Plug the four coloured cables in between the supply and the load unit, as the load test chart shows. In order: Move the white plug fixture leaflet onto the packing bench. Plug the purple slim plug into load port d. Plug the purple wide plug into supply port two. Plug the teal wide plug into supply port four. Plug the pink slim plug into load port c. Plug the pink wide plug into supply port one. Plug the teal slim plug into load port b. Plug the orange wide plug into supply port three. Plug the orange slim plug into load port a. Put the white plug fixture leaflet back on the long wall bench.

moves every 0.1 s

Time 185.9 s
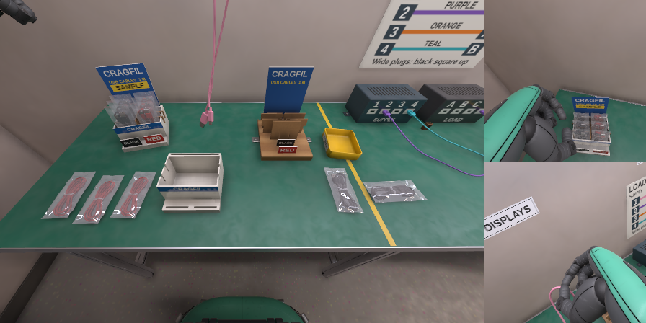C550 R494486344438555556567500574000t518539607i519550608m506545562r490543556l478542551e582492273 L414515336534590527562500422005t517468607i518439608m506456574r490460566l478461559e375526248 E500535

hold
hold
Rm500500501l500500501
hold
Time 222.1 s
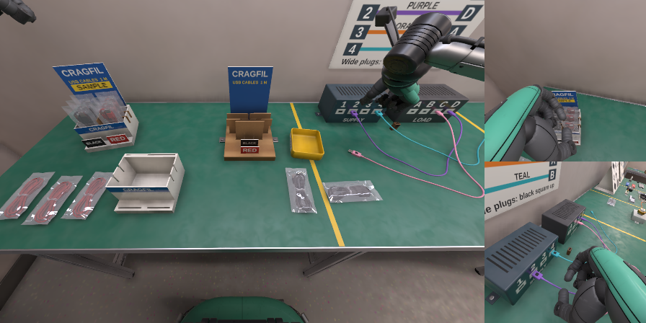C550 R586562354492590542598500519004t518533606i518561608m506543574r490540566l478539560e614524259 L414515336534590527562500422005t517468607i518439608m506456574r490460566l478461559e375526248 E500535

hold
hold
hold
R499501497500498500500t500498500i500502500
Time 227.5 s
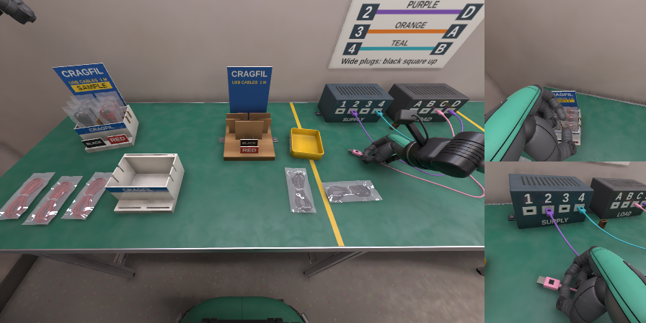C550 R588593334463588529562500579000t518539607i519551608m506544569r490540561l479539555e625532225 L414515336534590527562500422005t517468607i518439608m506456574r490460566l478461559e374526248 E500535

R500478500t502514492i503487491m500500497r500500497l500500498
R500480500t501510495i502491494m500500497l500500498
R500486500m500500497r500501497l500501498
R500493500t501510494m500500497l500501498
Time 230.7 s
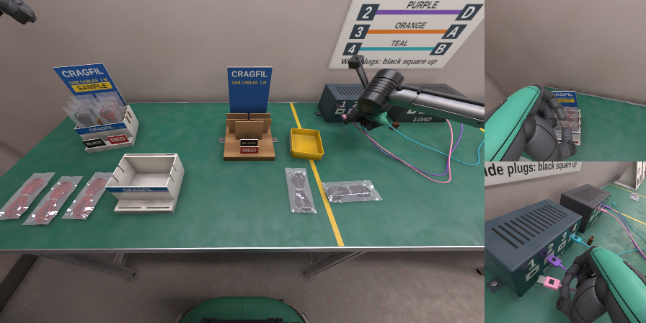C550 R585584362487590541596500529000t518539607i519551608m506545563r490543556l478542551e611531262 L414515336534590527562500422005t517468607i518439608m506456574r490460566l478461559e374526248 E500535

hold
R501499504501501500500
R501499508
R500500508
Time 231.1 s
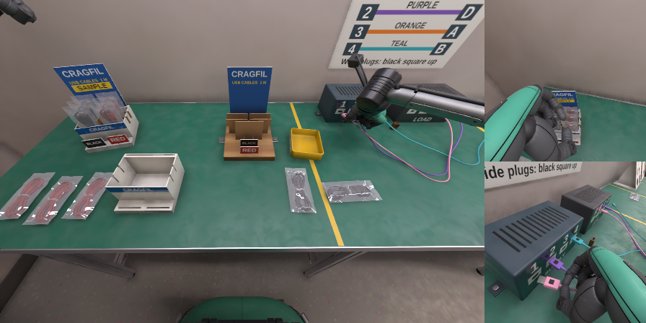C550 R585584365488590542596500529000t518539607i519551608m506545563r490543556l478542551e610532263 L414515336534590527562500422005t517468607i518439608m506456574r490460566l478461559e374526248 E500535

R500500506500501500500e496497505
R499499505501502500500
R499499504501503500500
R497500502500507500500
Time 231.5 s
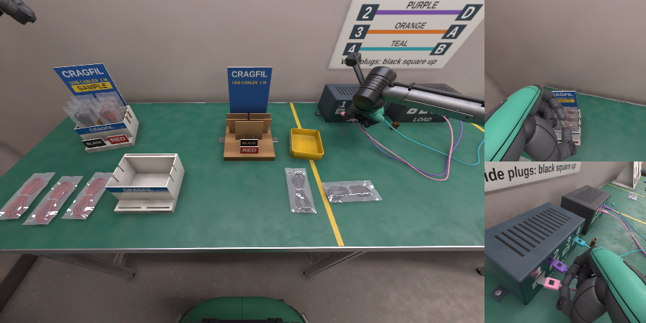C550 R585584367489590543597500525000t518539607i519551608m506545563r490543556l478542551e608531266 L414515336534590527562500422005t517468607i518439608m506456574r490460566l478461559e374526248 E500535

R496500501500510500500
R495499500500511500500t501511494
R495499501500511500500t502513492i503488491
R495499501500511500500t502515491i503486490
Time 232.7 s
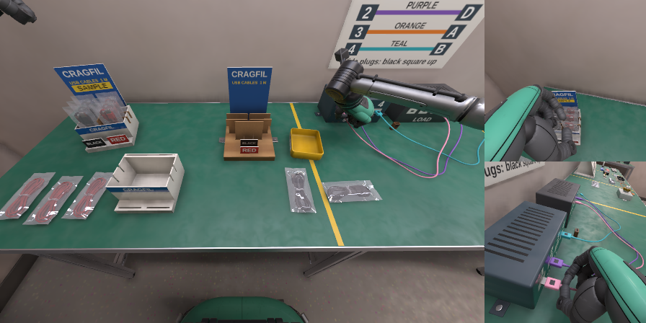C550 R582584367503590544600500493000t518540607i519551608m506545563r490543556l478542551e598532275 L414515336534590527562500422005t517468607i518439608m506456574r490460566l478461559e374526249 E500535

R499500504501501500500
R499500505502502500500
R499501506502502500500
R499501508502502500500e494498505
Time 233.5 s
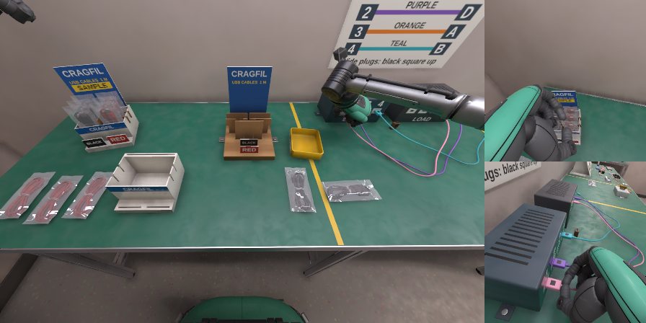C550 R581584369505588546599500489000t518540607i519551608m506545563r490543556l478542551e596532278 L414514336534590527562500422005t517468607i518439608m506456574r490460566l478461559e375526249 E500535

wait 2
Rt503517488i504484487m500500501r500500501l500500501
R500500504t501508494i501494494m500501503r500498503l501499503
R500500503t500497499i499505499m500499508r500499505l501498507
R500500502t500493501i499509500m500499510r500498505l500498505
R501499500t500492501i499509500r500499504l500499503
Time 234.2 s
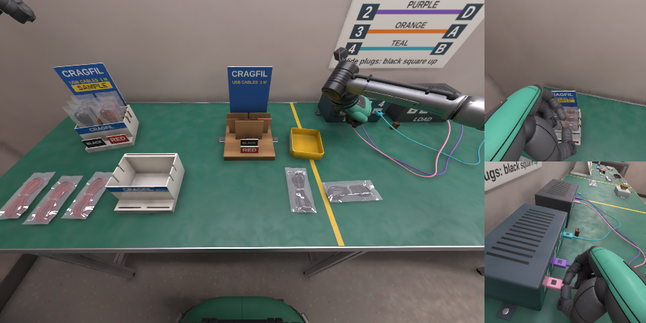C550 R581584369505588547599500489000t517539605i519555607m507544570r490541561l479540556e596532277 L414514336534590527562500422005t517468607i518439608m506456574r490460566l478461559e374526249 E500535

R502497498t501492501i499509501m500499504r500500502l500500502
R501493497t501493501i499503500m500500502r500500502
R500488495t501496501i500500501r500500502
R500482490t500500501i500498500r500500502l500500501
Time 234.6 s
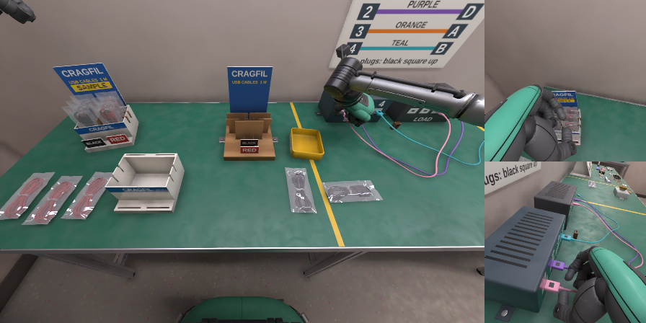C550 R582581368505588547599500489008t517530606i518562608m507543574r490541564l478540558e598531276 L414515336534590527562500422005t517468607i518439608m506456574r490460566l478461559e374526248 E500535

R501476484500499500500t500503500r500500502l500500501
R501470480500496501500
R500467478500493500500r500499501e519486481
R499465479499488500500e520485478
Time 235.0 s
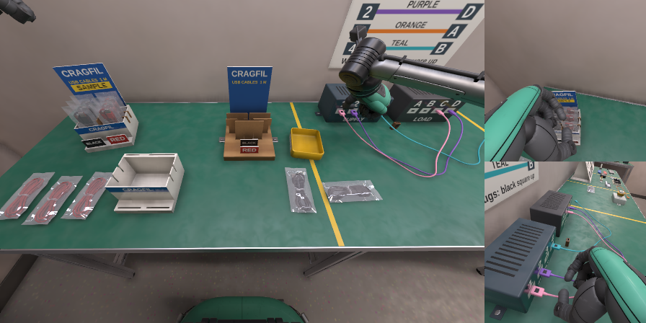C550 R582571361503588547600500493005t518532607i518561608m507544574r490541565l478540559e604527270 L414515336534590527562500422005t517468607i518439608m506456574r490460566l478461559e374526248 E500535

R499464481499485500500l501499501e520487476
R500464483499483500500
R499463484499482500500
R499463484498481500500
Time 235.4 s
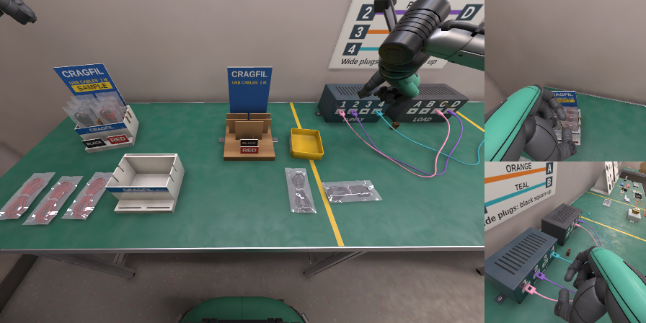C550 R581556353493589546599500515004t517533606i518561608m507544574r490540566l479539560e612523259 L414515336534590527562500422005t517468607i518439608m506456574r490460566l478461559e374526248 E500535

R499463485499481500500
R499463485499481500500
R499463485499482500500
R499463485499482500500
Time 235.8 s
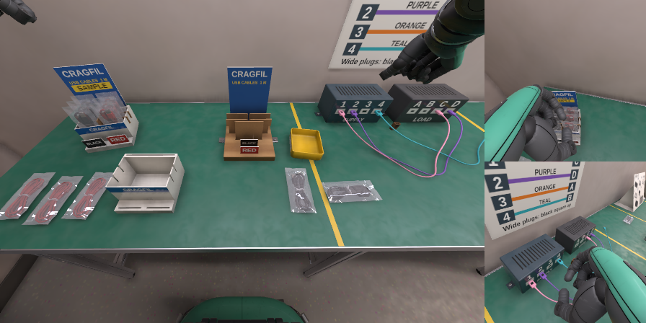C550 R580539346480589540590500544004t517533606i518561608m507544574r490540566l479539560e617521250 L414515336534590527562500422005t517468607i518439608m506456574r490460566l478461559e374526248 E500535

R499464485499481500500
R499463485499481500500
R499464485500482500500e503492486
R499467486500484500500e503493489
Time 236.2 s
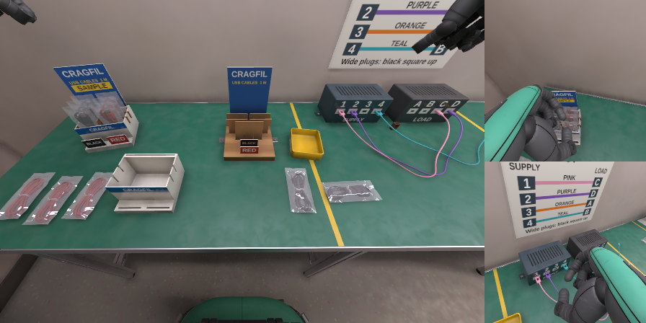C550 R579524339471590533574499567004t517533606i518561608m507544574r490540566l479539560e620519244 L414515336534590527562500422005t517468607i518439608m506456574r490460566l478461559e374526248 E500535

R499472488500486500500
R499480492499489500500
R500487495499493500500
R500494498
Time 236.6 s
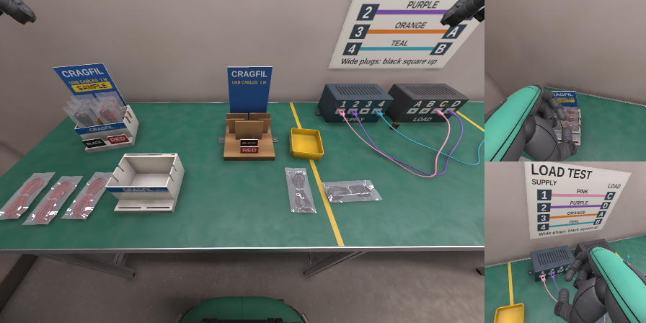C550 R579515335467590527563500578004t517533606i518561608m507544574r490540566l479539560e620517242 L414515336534590527562500422005t517468607i518439608m506456574r490460566l478461559e374526248 E500535

hold
R500499500
hold
hold
B500498500
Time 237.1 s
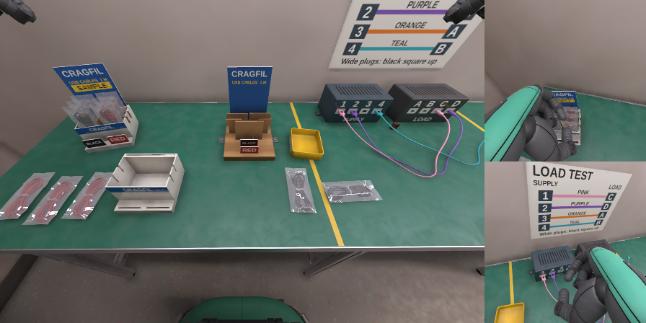C550 R579514335466590527562500578004t517533606i518561608m507544574r490540566l479539560e620517242 L414515336534590527562500422005t517468607i518439608m506456574r490460566l478461559e374526248 E500535

B500495500
B500491500
B500487500
B500483500
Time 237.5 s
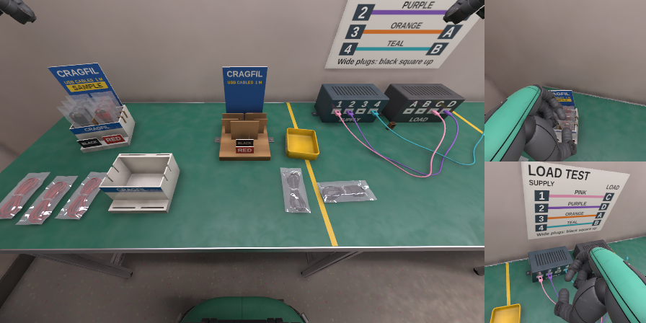C550 R579514335467590527562500578004t517533606i518561608m507544574r490540566l479539560e619517242 L414515336534590527562500422005t517468607i518439608m506456574r490460566l478461559e374526248 E500535

B500479500
B500475500
B500472500
B500468500
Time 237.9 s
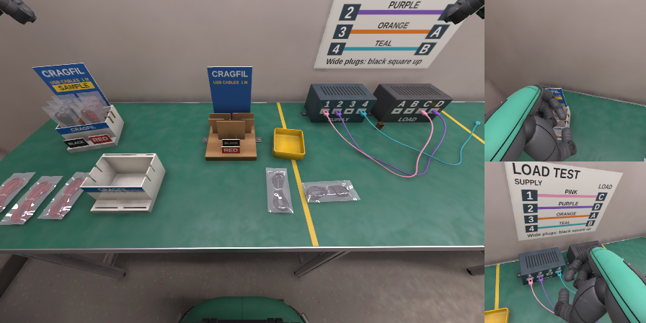C550 R579514335466590527563500578004t517533606i518561608m507544574r490540566l479539560e619517242 L414515336534590527562500422005t517468607i518439608m506456574r490460566l478461559e373526248 E500535

B500465501
B500461501
B500458500
B500454500
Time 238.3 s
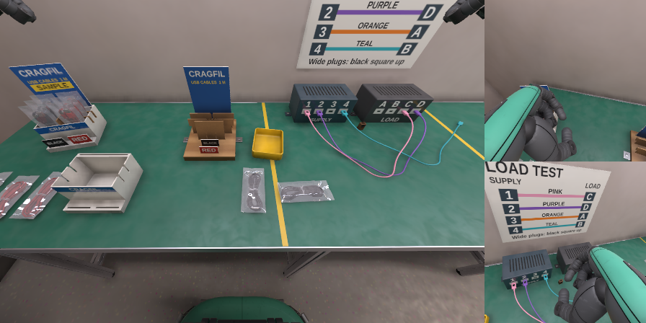C550 R579514335466590527563500578004t517533606i518561608m507544574r490540566l479539560e618517242 L414515336534590527562500422005t517468607i518439608m506456574r490460566l478461559e372526248 E500535

B500452500
B500449500
B500446500
B500443501
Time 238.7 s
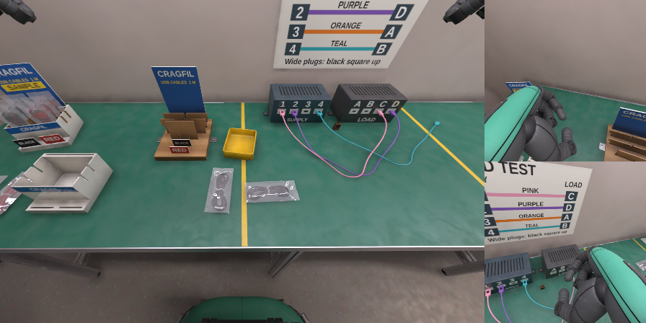C550 R579514335467590527562500578004t517533606i518561608m507544574r490540566l479539560e617517242 L414515336534590527562500422005t517468607i518439608m506456574r490460566l478461559e372526248 E500535

B500441501
B501439500
B501437500
R500500500 B500435501
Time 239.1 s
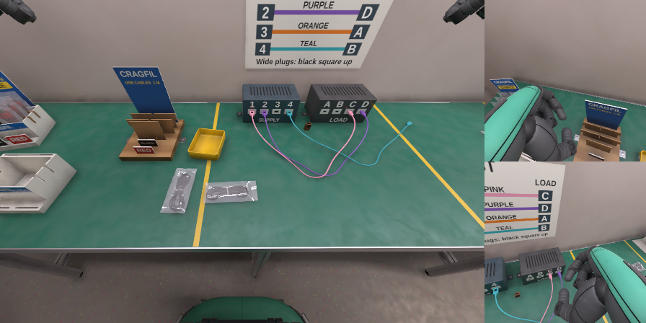C550 R579514335466590527563500578004t517533606i518561608m507544574r490540566l479539560e617517242 L414515336534590527562500422005t517468607i518439608m506456574r490460566l478461559e371526248 E500535

B500433501
B500431500
B500430500
B500429501
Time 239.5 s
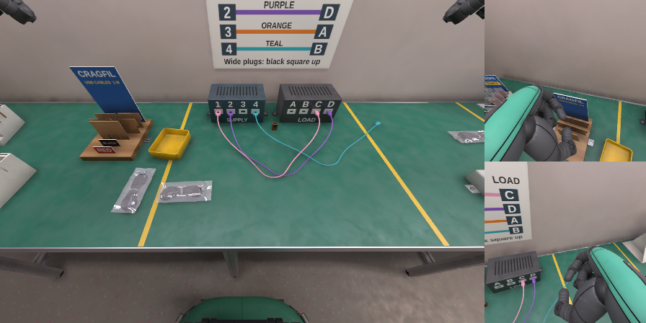C550 R579514335466590527563500578004t517533606i518561608m507544574r490540566l479539560e620517242 L414515336534590527562500422005t517468607i518439608m506456574r490460566l478461559e374526248 E500535

B500428501
B500427500
B500427500
B500427500
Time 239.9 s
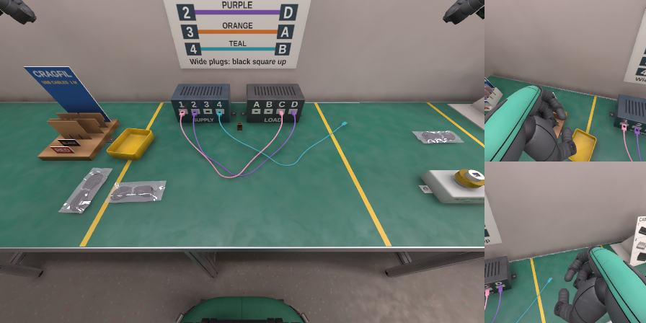C550 R579514335466590527563500578004t517533606i518561608m507544574r490540566l479539560e616517242 L414515336534590527562500422005t517468607i518439608m506456574r490460566l478461559e371526249 E500535

B500427501
B500427501
B500427501
B500428500
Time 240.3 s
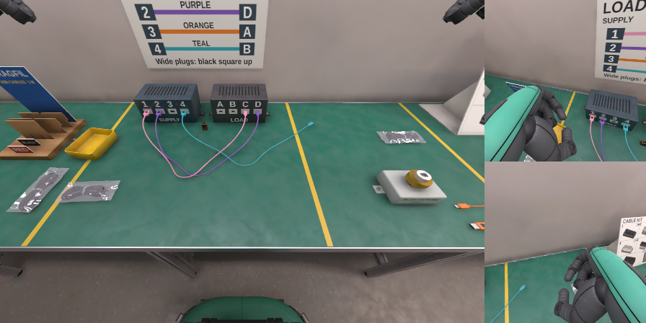C550 R579514335466590527562500578004t517533606i518561608m507544574r490540566l479539560e616517242 L414515336534590527562500422005t517468607i518439608m506456574r490460566l478461559e371526248 E500535

B500429500
B500430500
B501431501
B501432501
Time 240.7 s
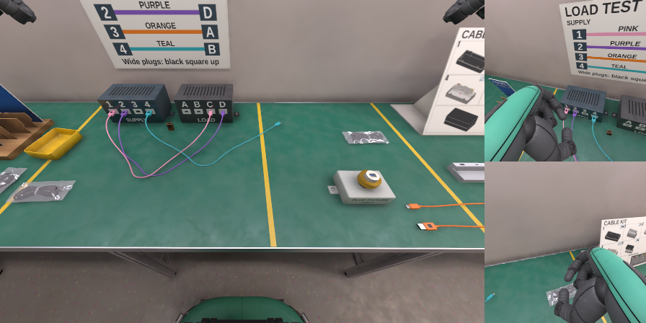C550 R579514335466590527562500578004t517533606i518561608m507544574r490540566l479539560e616517242 L414515336534590527562500422005t517468607i518439608m506456574r490460566l478461559e371526249 E500535

B500434500
B500436500
B500438500
B500440501
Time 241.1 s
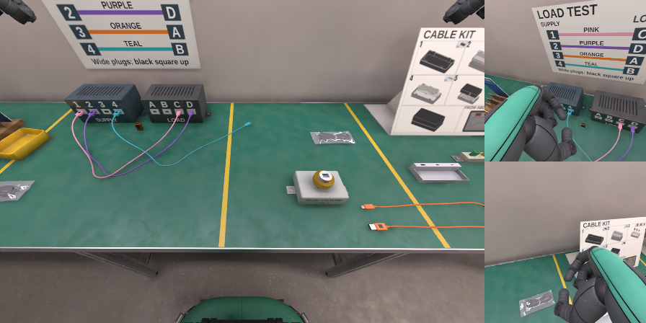C550 R579514335466590527562500578004t517533606i518561608m507544574r490540566l479539560e617517242 L414515336534590527562500422005t517468607i518439608m506456574r490460566l478461559e371526249 E500535

B500442500
B500445500
B500448500
B500451501
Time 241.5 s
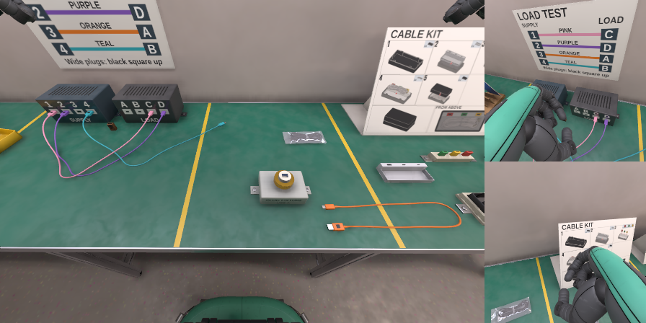C550 R579514335466590527563500578004t517533606i518561608m507544574r490540566l479539560e620517242 L414515336534590527562500422005t517468607i518439608m506456574r490460566l478461559e374526248 E500535

B500453501
B500456500
B500460500
B500463500
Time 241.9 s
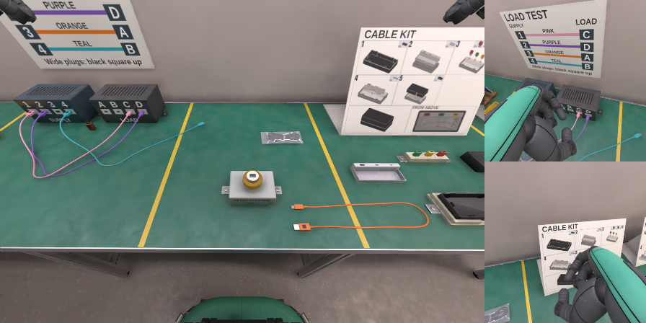C550 R579514335466590527563500578004t517533606i518561608m507544574r490540566l479539560e618517242 L414514336534590527562500422005t517468607i518439608m506456574r490460566l478461559e372526249 E500535

B500466500
B500470500
B500474500
B500478500
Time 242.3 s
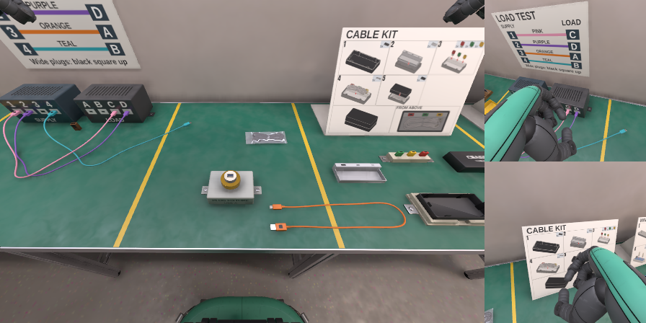C550 R579514335466590527562500578004t517533606i518561608m507544574r490540566l479539560e619517242 L414515336534590527562500422005t517468607i518439608m506456574r490460566l478461559e373526248 E500535

B500482500
B500485500
B500489501
B500493501
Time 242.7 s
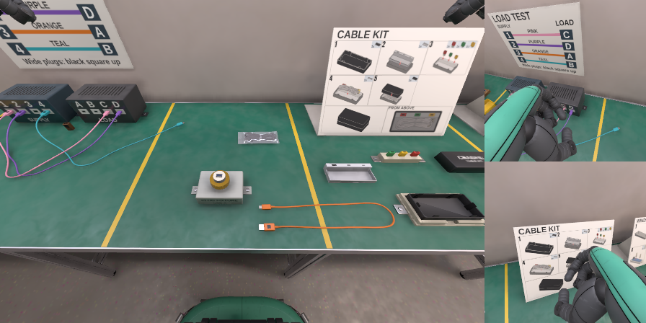C550 R579514335466590527562500578004t517533606i518561608m507544574r490540566l479539560e619517242 L414514336534590527562500422005t517468607i518439608m506456574r490460566l478461559e374526249 E500535

hold
hold
hold
hold
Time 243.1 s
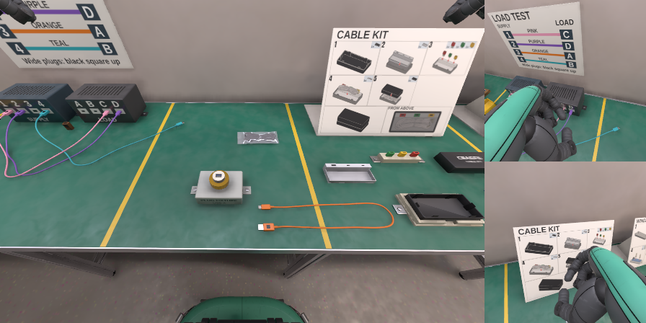C550 R579514335466590527562500578004t517533606i518561608m507544574r490540566l479539560e620517242 L414515336534590527562500422005t517468607i518439608m506456574r490460566l478461559e375526248 E500535

hold
L502505502t500502500i499497500
L504512505t500504500i499495500
L507522510
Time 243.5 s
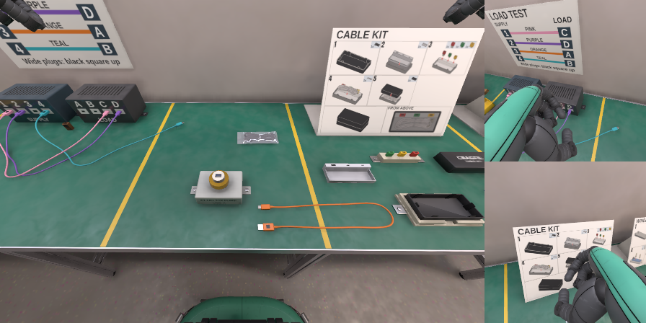C550 R579514335466590527562500578004t517533606i518561608m507544574r490540566l479539560e620517242 L415518337534590527562500422009t517470607i517435608m506456574r490460566l478461559e374526248 E500535

L510530514
L514539517501500499500
L516544520501499499500
L516547521
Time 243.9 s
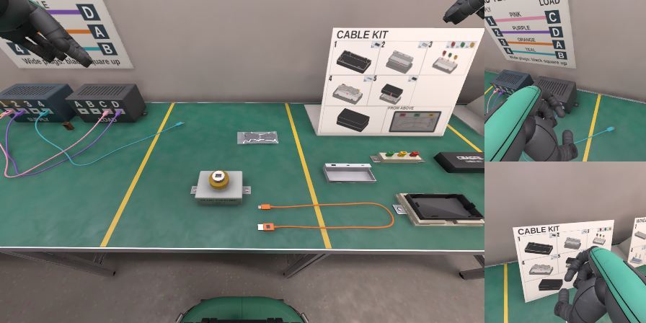C550 R579514335466590527563500578004t517533606i518561608m507544574r490540566l479539560e620517242 L420532344535590528563500422011t517471607i517434608m506456574r490460566l478461559e375531249 E500535

L517548521
L516548521
L516547521501500499500e505512508
L516547520
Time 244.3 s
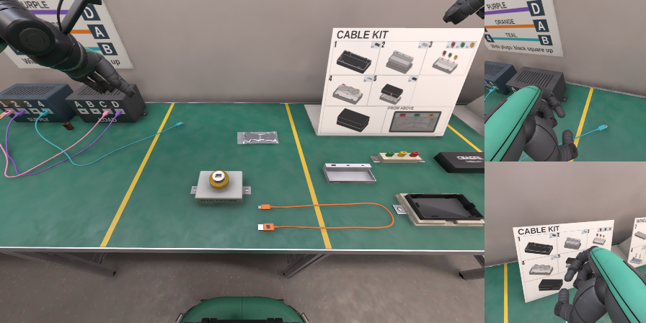C550 R579514335466590527562500578004t517533606i518561608m507544574r490540566l479539560e620517242 L428555354536589528562499422011t517471607i517434608m506456574r490460566l478461559e377537254 E500535

L516546520501499500500
L516547521501499500500
L516546522
L514542519501499499500
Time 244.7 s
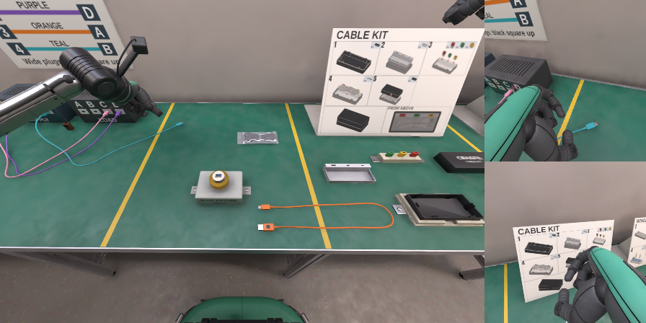C550 R579514335466590527563500578004t517533606i518561608m507544574r490540566l479539560e620517242 L435575363536589528563499422011t517471607i517434608m506456574r490460566l478461559e382544260 E500535

L512535516
L509525512e509508509
L506515508
L502506504
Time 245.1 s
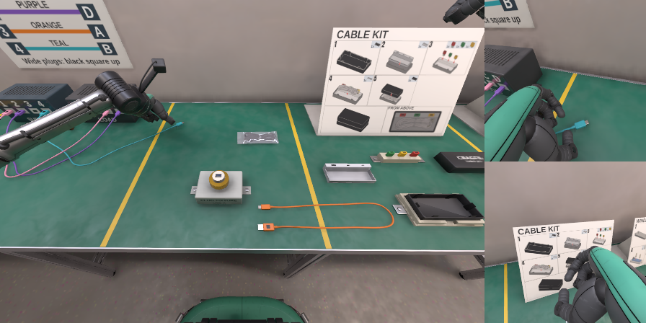C550 R579514335466590527563500578004t517533606i518561608m507544574r490540566l479539560e620517242 L438584367536589529563499423011t517471607i517434608m506456574r490460566l478461559e386548264 E500535

L501502501501500500500
hold
hold
L500504502
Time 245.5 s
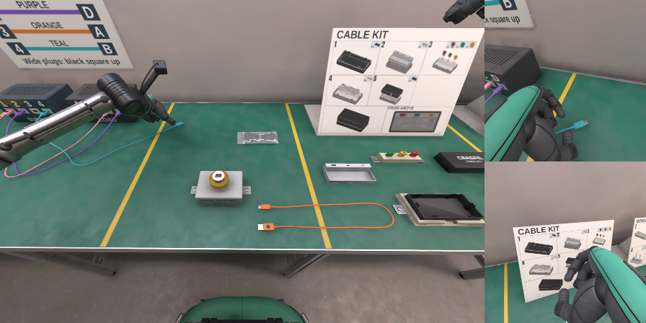C550 R579514335466590527562500578004t517533606i518561608m507544574r490540566l479539560e620517242 L439585368536588530563500423011t517471607i517434608m506456574r490460566l478461559e387548264 E500535

L500509504500501500500
L500514505
L499516505500501500500
L500515503
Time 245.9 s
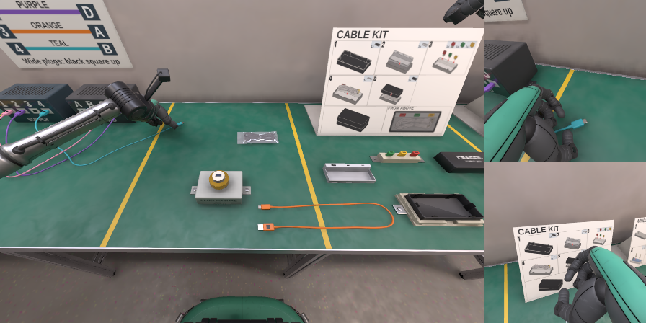C550 R579514335466590527562500578004t517533606i518561608m507544574r490540566l479539560e620517242 L439590370536588529562500422011t517471607i517434608m506456574r490460566l478461559e388550265 E500535

L500511501
L500510500
L500510499
L500509499
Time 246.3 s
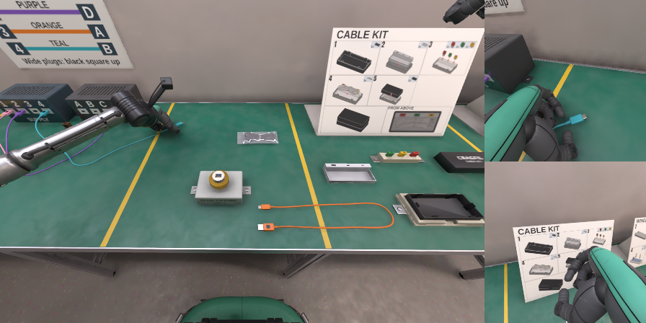C550 R579514335466590527562500578004t517533606i518561608m507544574r490540566l479539560e620517242 L439595370537588529562500422011t517471607i517434608m506456574r490460566l478461559e388552264 E500535

L499505500
L499503500
L499502500500500500500
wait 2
Lt500495500i501505500
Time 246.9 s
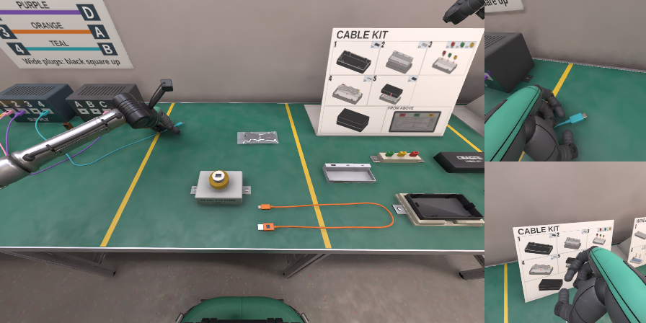C550 R579514335466590527562500578004t517533606i518561608m507544574r490540566l479539560e620517242 L439596370537588529562500422011t518471607i517434608m506456574r490460566l478461559e388553264 E500535

hold
Li501505500
L500502500i500505500
Li500505500
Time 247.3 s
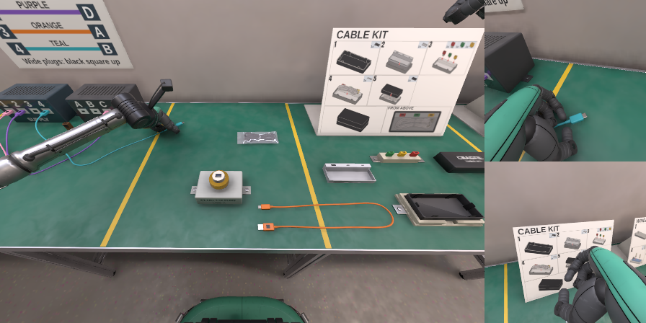C550 R579514335466590527563500578004t517533606i518561608m507544574r490540566l479539560e620517242 L439596370537588529562500422004t518467606i518440608m506456574r490460566l478461559e388553264 E500535

Lt499499500i500505500
Lt500498500i501505500
Lt500497500i501505500
Lt500496500i501505500
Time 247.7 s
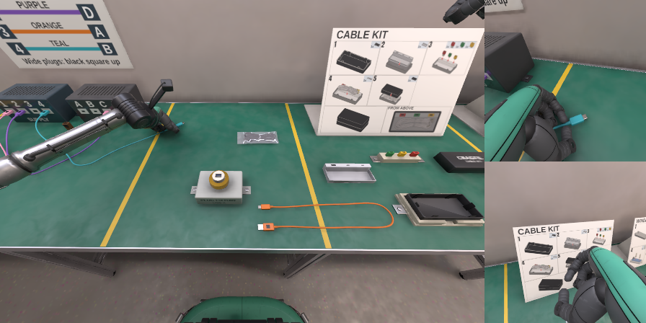C550 R579514335466590527563500578004t517533606i518561608m507544574r490540566l479539560e620517242 L439596370537588529562500422000t518466606i519445608m506456574r490460566l478461559e388553264 E500535

Li500505499
Lt499497500i500504499
Lt499497500i500504499
Lt499496500
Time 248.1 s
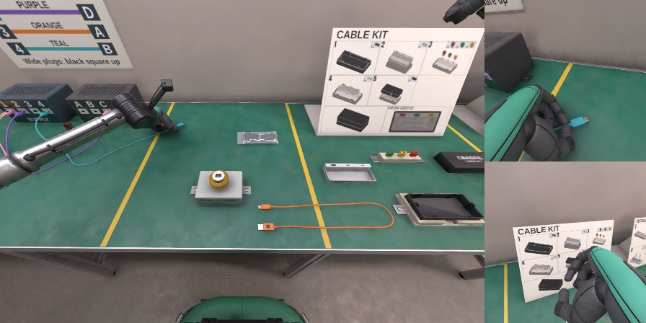C550 R579514335466590527562500578004t517533606i518561608m507544574r490540566l479539560e620517242 L439596370537588529562500422000t518463606i519449608m506456574r490460566l478461559e388553264 E500535

hold
Lt500497498i501504497
Lt501489494i503511493m500500497r500500498l501500498
Lt502483489i504516487r500500497
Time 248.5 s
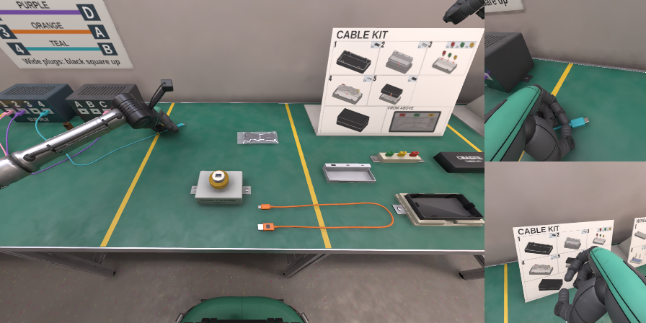C550 R579514335466590527562500578004t517533606i518561608m507544574r490540566l479539560e620517242 L439596370537588529562500422000t518462606i519450608m506456574r490460566l479461559e388553264 E500535

Lt502481487i504518486m500500497l501499497
L499500500m500500497r500500497
L499498500m500500497r500500497l501500497
L499491500t502481487m500500497l500500498
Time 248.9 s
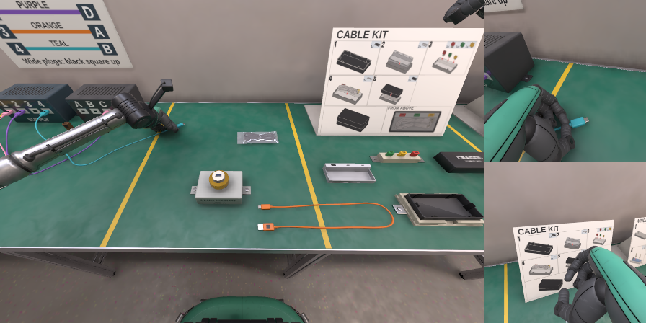C550 R579514335466590527562500578004t517533606i518561608m507544574r490540566l479539560e620517242 L439596370537588529562500422000t518462606i520451608m507456569r490460562l479460556e388553264 E500535

L500482500t502482489i504516488m500500497r500500497l500500498
L500477500t501486492i503512491m500500497l500500498
L501479499t500490495i502509494m500500497r500499497l500499498e498490502
L500486500m500500497r500499497l500499498
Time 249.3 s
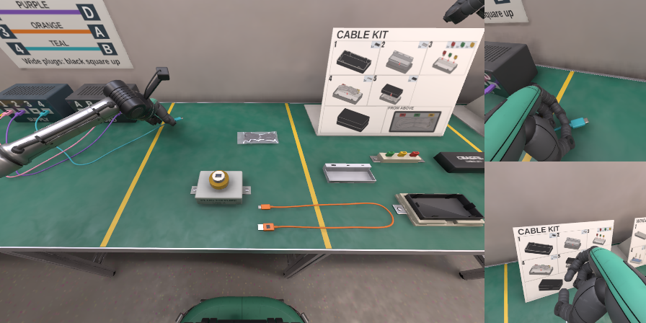C550 R579514335466590527562500578004t517533606i518561608m507544574r490540566l479539560e620517242 L438588370537588529562500422000t518462607i519450608m507456566r490460559l479460553e388550265 E500535

L500493500m500500497l500499498
Lm500499498r500499498
Ll500499499
Lr499499499
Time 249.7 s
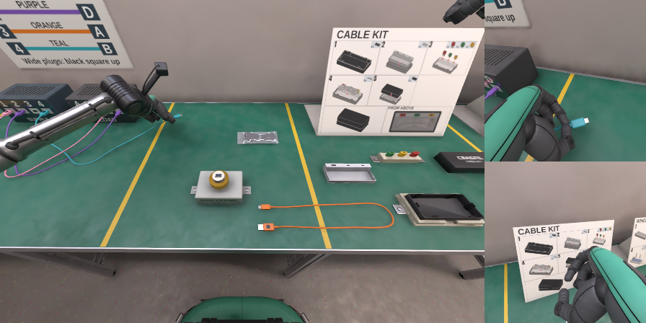C550 R579514335466590527562500578004t517533606i518561608m507544574r490540566l479539560e620517242 L439586370537588529562500422000t518462607i519450608m507455563r490458556l478459551e388549265 E500535

Lr499498499
hold
hold
hold
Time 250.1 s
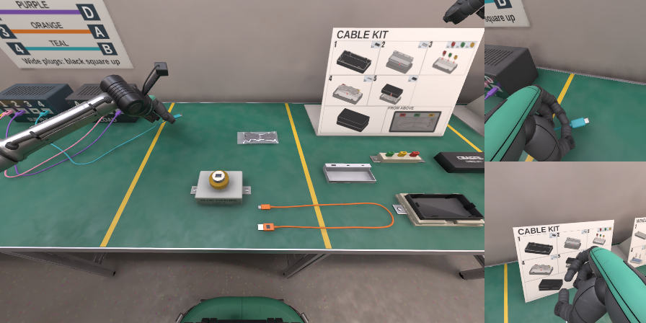C550 R579514335466590527562500578004t517533606i518561608m507544574r490540566l479539560e620517242 L438586370537588529562500422000t518462607i519450608m507455563r490457556l478458551e387549265 E500535

hold
hold
L497495499500499500500
L493489499500497500500
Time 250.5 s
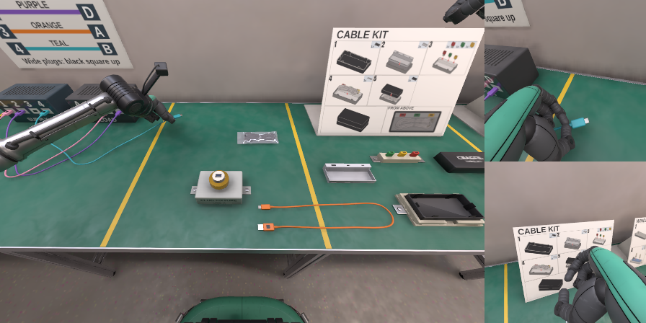C550 R579514335466590527562500578004t517533606i518561608m507544574r490540566l479539560e620517242 L438586370537588529563500422000t518462607i519450608m507455563r490457556l478458551e387549265 E500535

L488480498500494500500
L482474496500492500500
L474473494500489500500
L466476493499487500500
